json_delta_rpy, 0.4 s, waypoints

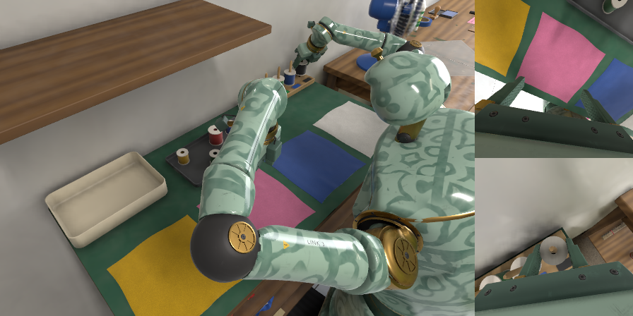R 638 -540 880, 45 -31 -84, -55 -83 1, 46. L 452 165 949, 0 0 -100, 0 -100 0, 110. Base. Camera 229 608 1480, 38 -61 -69, -85 -53 0

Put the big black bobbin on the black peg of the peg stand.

{"right": {"position": {"x": -0.1, "y": 0.3, "z": -10.7}, "grip": 0.38}, "left": {"position": {"x": 0.1, "y": 0.1, "z": -0.1}}}
